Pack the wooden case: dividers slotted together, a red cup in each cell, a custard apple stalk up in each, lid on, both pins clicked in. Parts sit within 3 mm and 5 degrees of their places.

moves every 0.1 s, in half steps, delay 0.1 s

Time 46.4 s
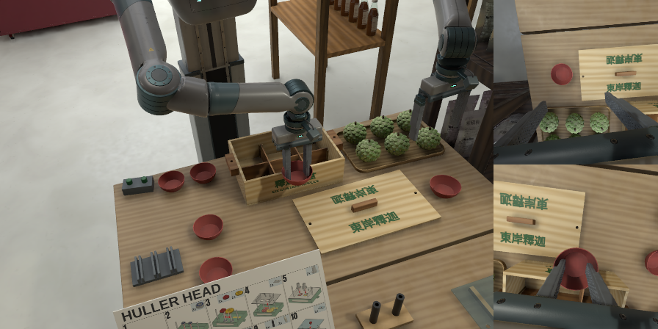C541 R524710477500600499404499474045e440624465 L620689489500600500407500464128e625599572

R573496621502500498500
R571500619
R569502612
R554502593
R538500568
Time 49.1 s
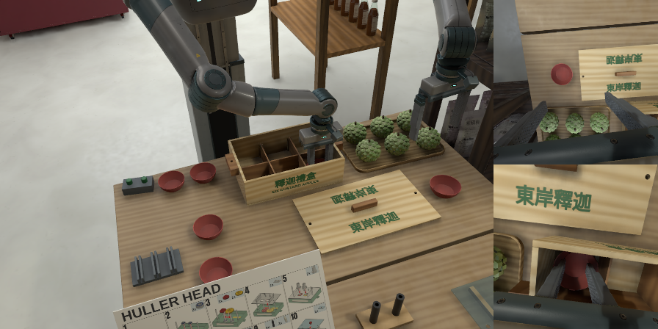C541 R544739508500600500404500474045e466642491 L620689489500600500407500464128e625599572

R498498502500500500490
R498498500500500500490
R498498502500500500491
hold
hold
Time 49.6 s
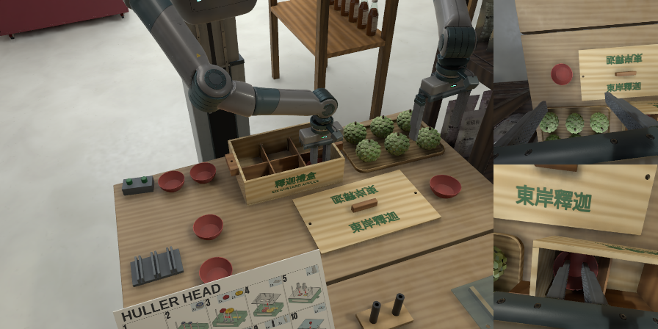C541 R544739508500600500404500474026e466642491 L620689489500600500407500464128e625599572

R498488502
R498472500
R498442500
R498408500
R496380499
R491366496
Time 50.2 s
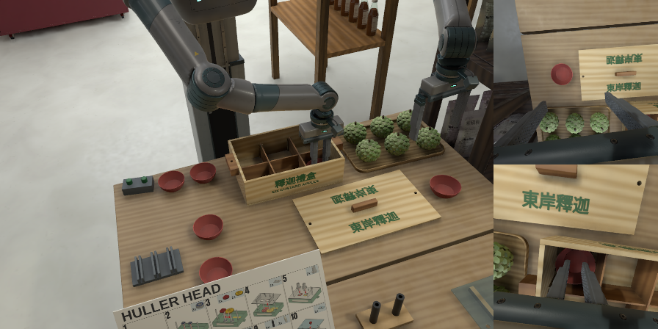C541 R544731508500600500403500474026e465638487 L620689489500600500407500464128e625599572

R467382482e472450444
R432420461e438466440
R399458441e406482436
R381484429
R377496426
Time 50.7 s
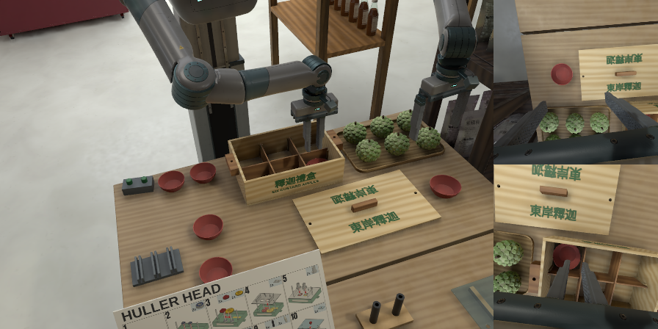C541 R535710503500600500404500474026e456629474 L621689489500600500407500464128e625599572

R377500426
R379502427
R379502427
R379500427
R377500426
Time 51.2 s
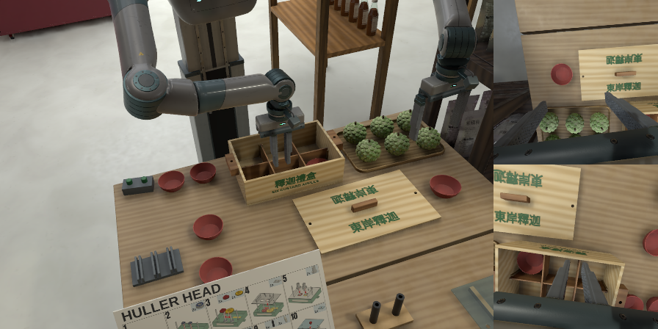C541 R509710487500600500404500474026e429625463 L620689489500600500407500464128e625599572

R378500424
R377502426
R379508427
R381520429
R387538432
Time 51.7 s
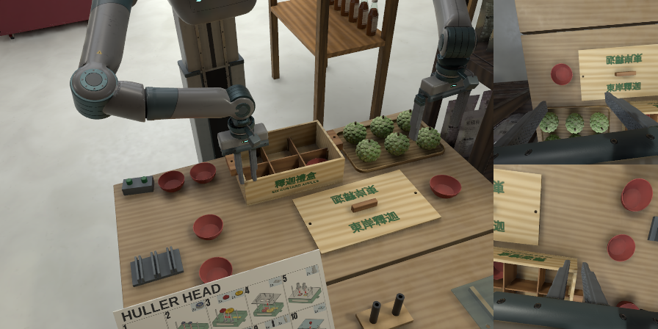C541 R484711471500600500404500474026e402620459 L620689489500600500407500464128e625599572

R394560437
R403578441
R412588447
R425582455498500500500
R443566467
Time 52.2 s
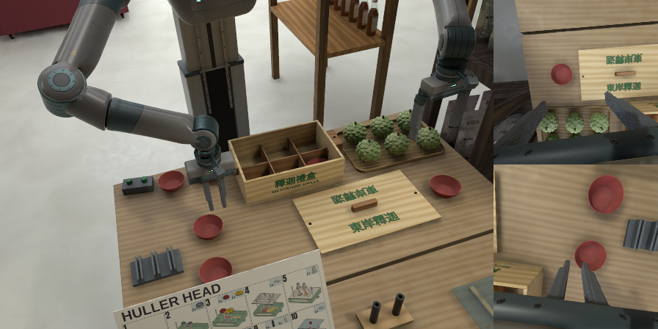C541 R462724457500600501404500474026e385621463 L620689489500600500407500464128e625599572

R463540479
R483518491
hold
R498500502
hold
